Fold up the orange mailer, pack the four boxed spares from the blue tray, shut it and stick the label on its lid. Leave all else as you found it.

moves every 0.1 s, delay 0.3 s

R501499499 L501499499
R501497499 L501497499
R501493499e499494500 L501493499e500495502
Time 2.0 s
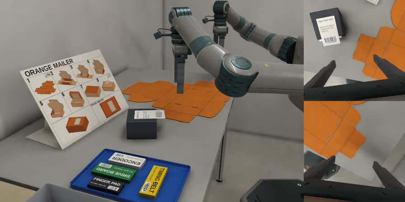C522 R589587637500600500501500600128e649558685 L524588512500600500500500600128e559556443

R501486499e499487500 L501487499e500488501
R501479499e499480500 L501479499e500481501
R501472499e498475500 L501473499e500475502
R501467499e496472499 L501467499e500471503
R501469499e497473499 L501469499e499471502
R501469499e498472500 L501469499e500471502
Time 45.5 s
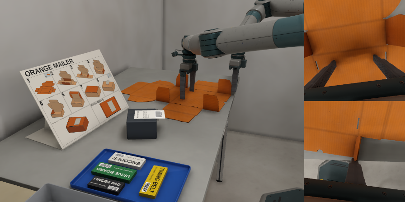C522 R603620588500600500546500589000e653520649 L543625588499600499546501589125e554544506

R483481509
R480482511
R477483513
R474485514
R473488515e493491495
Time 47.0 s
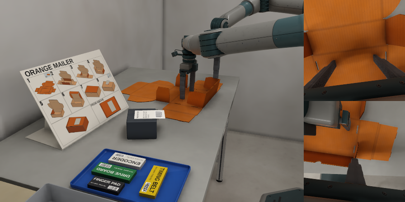C522 R580606600500600499546500589000e647513645 L542625588499600499546501589126e554544506

hold
hold
L498502487497500501500
L497485477500499499500
L504468464500500499500
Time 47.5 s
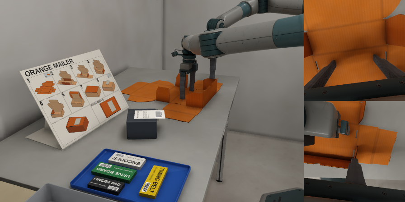C522 R576607602500600499546500589000e646514644 L542625588499600499546501589126e554544506

L513452458500501500484e474474456
L525447461499508501500
L531450467499515500490
L535453474499521500500
R500504500 L537457477499524499500
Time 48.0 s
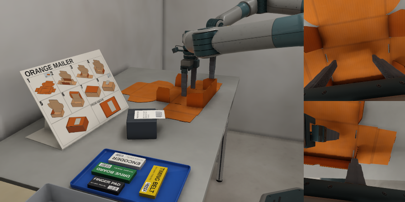C522 R576607603500600499546501589000e646514644 L544616578500600501546499589112e548541495

L539467478499525499500
L540479478499525499500
L535493481499525500500
L527504485499524500500e499502496
L516524491499520499500e501511499
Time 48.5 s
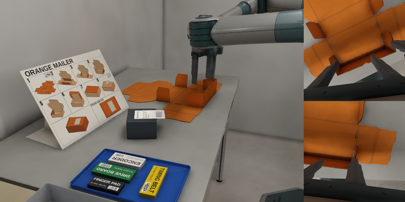C522 R576607603500600499546501589000e646514644 L558599568500600501570500572110e543531485

L506542496499515499500
L495557502
L487562506
L485552507
L488538506
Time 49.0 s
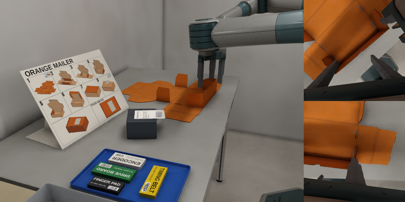C522 R576607603500600500546501589000e646514644 L566606564500600500587500549110e542532483

L493526503
L497521501
L499520500
L500518500
L500518500
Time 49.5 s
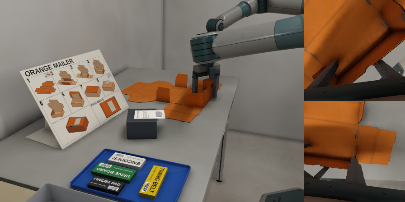C522 R576607603500600499546501589000e646514644 L561624566500600499588500548110e545544485

R499502500500499500500 L500517500501501498500
R499490501500492500500
R498478503500484500500e502486500
R491476508500478500500
R483483514500475500514
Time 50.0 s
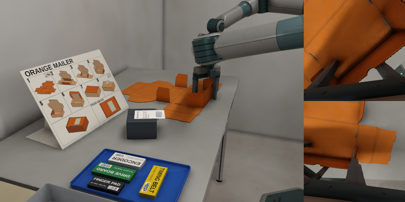C522 R576607602500600500545500589000e646514644 L561626566498600499588502548109e546545485

R476492518500475500510
R472496520500475500510
R471497520500475500500
R471497521501474500512
R471498520501474500500e484504488
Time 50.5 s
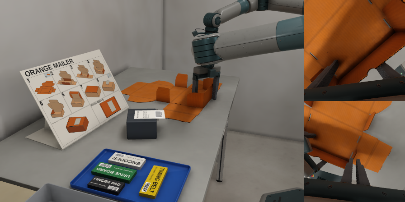C522 R571600607500600500516500599010e645511643 L561626567498600499588502548109e545545485

R471499519501474501510e482504487
R471499517500474501500
R471500515500474501516
R471500513500475500500
R471501512501475500518
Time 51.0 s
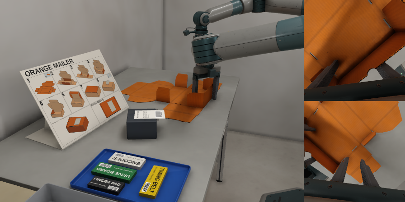C522 R560599615500600500480500598039e639513639 L561626567498600499588502548109e545545485

R471502511501474501500
R472503510501474501517
R473505509500474501500
R476509508500475500517
R480525506501475500500e481518477
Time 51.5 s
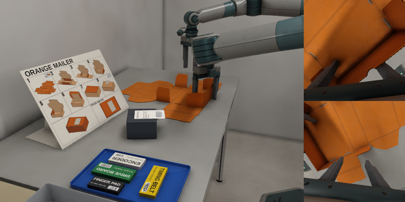C522 R548599620500600500446500584087e631517633 L561626567498600499588502548109e545545485

R485541504501475501500e483526480
R491557501501476501500e486535482
R496563500500478501500e491540485
R498549499500485501500
R500528500500492501503
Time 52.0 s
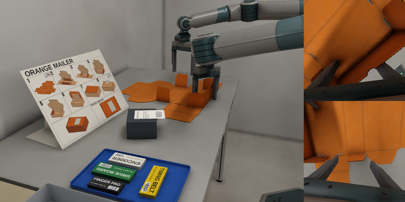C522 R540608622500600500420500560108e623523624 L561626567498600499588502548109e545545486

R499510500
R500502500501499500500
R500501500
hold
hold
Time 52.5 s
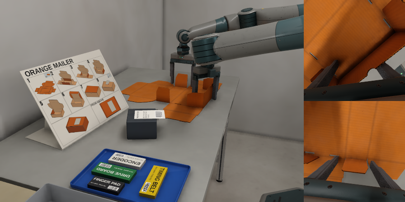C522 R539622622500600499411500546108e621533620 L561626567498600499588502548109e545545485

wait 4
R500501500
hold
hold
R503501498500499500500
R506501496499498500497
R508497496
R507493496
R506488497
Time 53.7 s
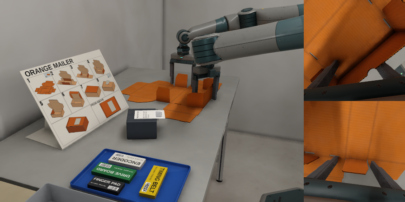C522 R539622621500600500411500545111e621533620 L561626567498600499588502548109e545545486

R505485498500500500496
R506483497
R509483495
R513482494
R516482492e509484512
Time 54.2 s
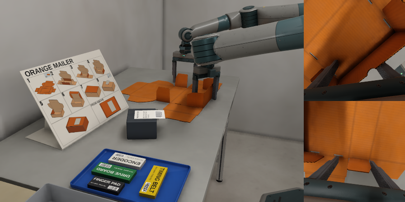C522 R542619620499600500410499544105e624531624 L561626567498600499588502548109e545545485

R520483491
R522484489
R526488487
R528491486
R530495486
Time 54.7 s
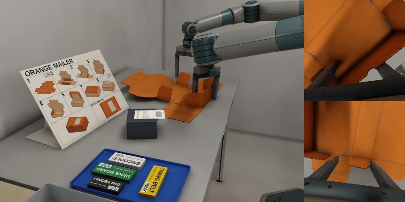C522 R545611618497600501410497544106e629524630 L561626567498600499588502548109e545545485

R531498485
R530502486e512496510 Le502511497
R527505487498500496494
R523509490 Le501506499
R519512492498500497478
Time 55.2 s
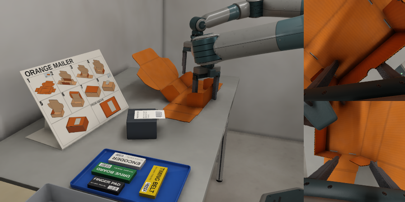C522 R555605613496600501410496544105e636519637 L561626567498600499588502547109e545545485

R514513494499500497500
R509512495
hold
hold
hold
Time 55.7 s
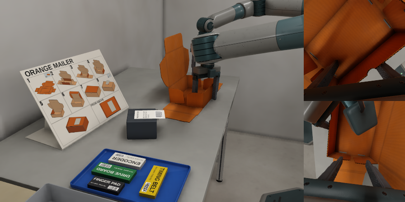C522 R564607609498600501410498544078e641518641 L561626567498600499588502547109e545544486

L506497498
L511476496501500498500
L516455494
L515436493
L511433494
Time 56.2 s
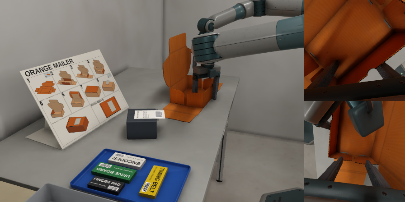C522 R564607609498600501410498544076e641518641 L561626567498600499588502547109e545544486

L503438494500499499500
L486457484499494499500e492473483
L468476471499489499482
L455492460499484500500
L449498455500482500472
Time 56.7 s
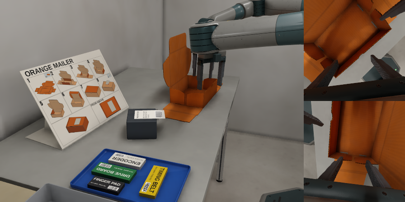C522 R564607609499600501410498544077e641518641 L566604565500600501588500548110e542533483

L449500454500482500500
L449502454500482500483
L450505453500482500500e496499451
L452509452499482500481
L454514450499482500500
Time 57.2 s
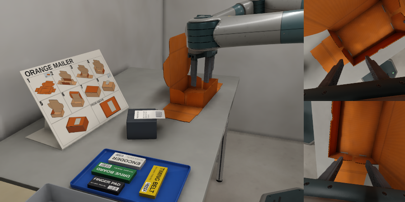C522 R564607609499600501410499544077e641518641 L552598552500600500578500562074e538529466

L457518450500482500481
L459524450500482501500
L462529452500483501482
L468538456
L474543462500494500500e507517474
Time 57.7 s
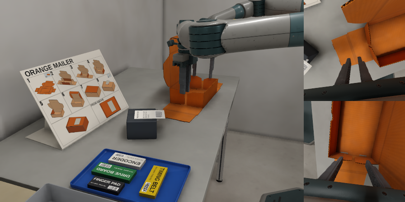C522 R564607609499600501410499544077e641518641 L531602530501600500558500581019e538530446

L484534473e505513485
L492519486e503506492
hold
hold
hold
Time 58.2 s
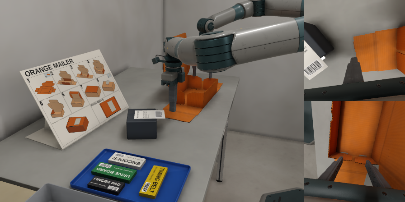C522 R564607609499600501410499544077e641518641 L518615514501600500545499589000e540536433

hold
hold
hold
L500500502
hold
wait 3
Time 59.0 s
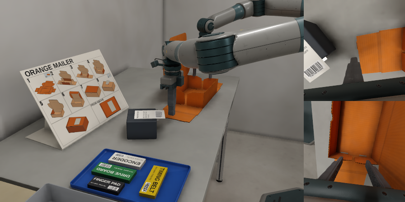C522 R564607609499600501410499544077e641518641 L517618512500600500545500589000e541537432

R501509497 L501510501
R500510494499500499500 L502519502
R499511492 L502523502
R499512490 L501520502
R499513490499500499500 L501513502
R499514491 L502507503
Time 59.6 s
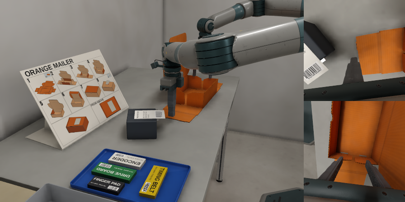C522 R564607608499600501410499544077e640518641 L517621513500600500545500589000e541538432

R500514493 L503501506
L504501509
L505501509500500500500
L504500507
L503497505502500499500
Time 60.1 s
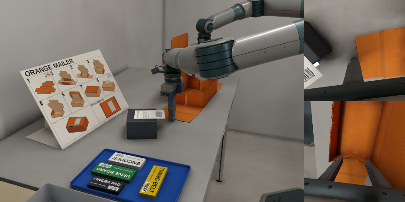C522 R563607605499600501410499545076e638518639 L517626513500600500545500589000e541541434

L503492505505500498500
L503486506508500496500
L504481507512500494500
L505479510515501492500
L506477512518501491500
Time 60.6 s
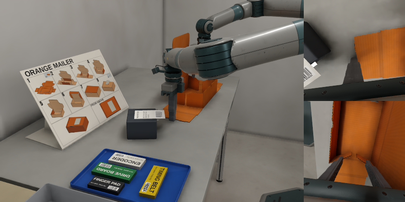C522 R562607604499600501410499545076e638518639 L518626514500600501544499590000e541541434

L507478514521500490500e507501474
L509479516522500489500
L510482519523500488500
L511486521523500488500
L512498524521500489500
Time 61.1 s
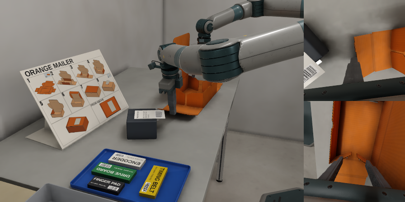C522 R562608604499600500410499545076e638519639 L519619516509598517544481588000e543540425

L514507527518500491500
L514499528
L515484529
L516472532
L517469534501500500514e491490520
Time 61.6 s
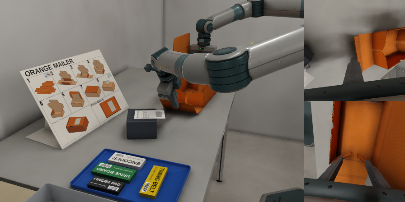C522 R562608604499600500410499545077e638519639 L523614524524585546538448576000e546545418

L517476534501500500512e492492520
L516484533500500500535
L516493531499499501500
L516499531496500502540
L517503535493500504532
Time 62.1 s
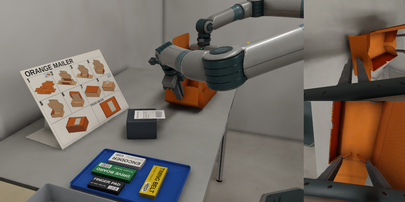C522 R563608604499600500410499544077e638519639 L529606536526582551537443573013e544544424

L519505538489500505524
L520506539486500507500
L518509535484500508510
L514514526483500509500e495486559
L509519516482500510485
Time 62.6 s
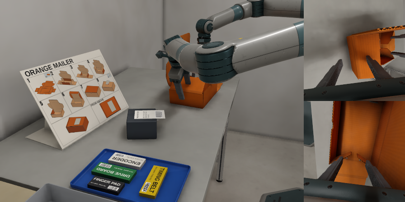C522 R562608604499600500410499545076e638519639 L535605549523586546538448577080e541543436

L503522507482500510500
L499523500482500510477
L497524496483500509500
L497523494485500508486
L496521492487500506500
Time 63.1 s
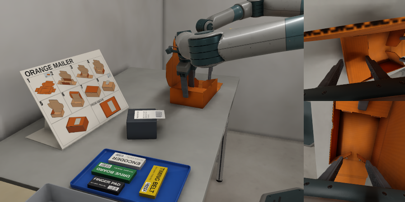C522 R563608604499600500410499545077e638518639 L541611559512596525543472586075e539538458

L496519491489500505486
L496512490492500504500
L496506491495500503483
L496501492
L495500490498500501490
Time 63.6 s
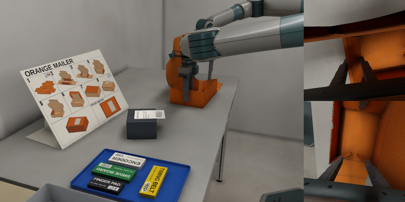C522 R563608604499600500410499545077e638518639 L539619557503600506544493589039e540538470

L495499490498500501490
L496499491497500501490
L497500493498500501491
L497500495498500501492
hold
